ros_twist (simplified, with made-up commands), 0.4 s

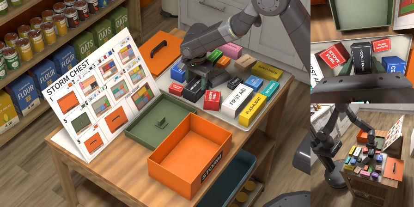R 617 32 60, 0 0 -100, 100 -1 0, 58. Camera -39 1092 1215, 44 -54 -71, -80 -60 -4

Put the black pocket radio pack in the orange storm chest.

twist: {linear: {x: 0.000, y: 0.001, z: 0.117}, angular: {x: 0.00, y: 0.00, z: 0.00}}
gripper: {position: 0.050}
